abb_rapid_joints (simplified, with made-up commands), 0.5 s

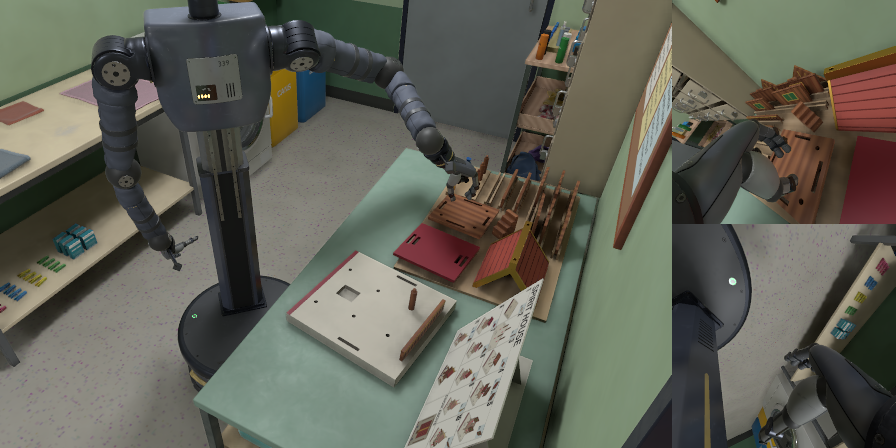R joints -6 14 -99 25 -84 32 -102, -157 -172 558, -63 68 -39, -27 -65 -71, 96, tips 15 -12 123, 21 106 124, 4 106 125, -13 107 122, -28 104 102. L joints -37 61 21 104 22 -81 97, 318 641 953, 0 7 -100, -6 -100 -7, 32, tips 15 -23 124, 23 -70 125, 6 -70 125, -10 -40 66, -21 -39 59. Torso joints 843. Base. Camera 1388 -75 1821, -75 23 -62, 29 96 1
T_ROB_R: MoveAbsJ [-6.2,13.5,-98.6,25.2,-83.8,31.7,-102.3], v10, fine, tool0;
T_ROB_R: g_MoveTo 96.0;
T_ROB_R: Set_thumb [15.0,-12.0,123.1];
T_ROB_R: Set_index [21.1,105.7,124.2];
T_ROB_R: Set_middle [4.0,106.3,125.3];
T_ROB_R: Set_ring [-12.5,106.7,121.6];
T_ROB_R: Set_little [-28.2,104.4,102.2];
T_ROB_L: MoveAbsJ [-36.6,61.5,21.5,103.8,21.7,-81.1,96.6], v10, fine, tool0;
T_ROB_L: g_MoveTo 32.0;
T_ROB_L: Set_thumb [14.8,-23.3,124.3];
T_ROB_L: Set_index [23.4,-70.4,125.3];
T_ROB_L: Set_middle [6.5,-70.2,125.4];
T_ROB_L: Set_ring [-9.8,-40.2,65.9];
T_ROB_L: Set_little [-20.9,-38.6,59.0];
Set_torso [842.8];
Set_base [0.0,0.0,0.0];

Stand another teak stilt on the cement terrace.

T_ROB_R: MoveAbsJ [-6.2,13.6,-98.6,25.4,-83.9,31.7,-102.2], v10, fine, tool0;
T_ROB_L: MoveAbsJ [-48.6,53.2,40.0,95.7,23.0,-72.5,86.4], v300, fine, tool0;
T_ROB_L: g_MoveTo 32.1;
T_ROB_L: Set_thumb [14.9,-22.7,124.3];
T_ROB_L: Set_index [23.8,-70.6,125.3];
T_ROB_L: Set_middle [6.0,-70.7,125.4];
T_ROB_L: Set_ring [-10.0,-39.9,65.7];
T_ROB_L: Set_little [-21.5,-38.9,58.3];
